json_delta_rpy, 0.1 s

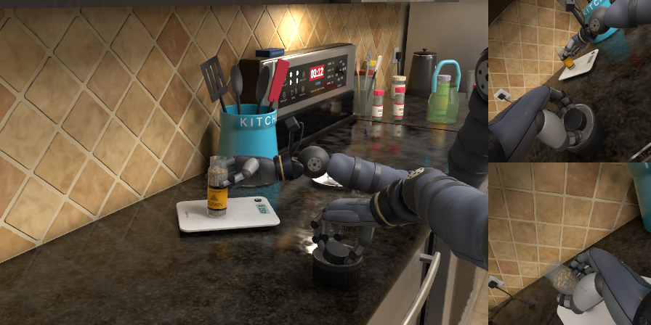R 556 -512 1014, 89 39 -24, 40 -92 0, 38, tips 16 17 124, 21 70 125, 4 71 125, -12 71 122, -28 88 110. L 393 -216 968, 18 -25 -95, -56 77 -31, 38, tips 16 -18 125, 24 -72 126, 6 -70 126, -10 -43 56, -22 -42 50. Camera 740 573 1395, -21 -93 -30, -98 22 0

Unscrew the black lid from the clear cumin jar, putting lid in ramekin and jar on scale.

{"right": {"grip": 0.44, "thumb": {"thumb_x": 0.1, "thumb_y": -1.9, "thumb_z": 0.2}, "index": {"index_x": 0.0, "index_y": 1.9, "index_z": 0.1}, "middle": {"middle_x": 0.0, "middle_y": 1.7, "middle_z": 0.1}, "ring": {"ring_x": 0.0, "ring_y": 2.1, "ring_z": 0.1}, "little": {"little_x": 0.0, "little_y": 1.8, "little_z": -0.6}}, "left": {"grip": 0.43, "thumb": {"thumb_x": 0.0, "thumb_y": 1.5, "thumb_z": 0.2}, "index": {"index_x": 0.1, "index_y": -2.0, "index_z": 0.1}, "middle": {"middle_x": 0.0, "middle_y": -2.0, "middle_z": 0.2}}}
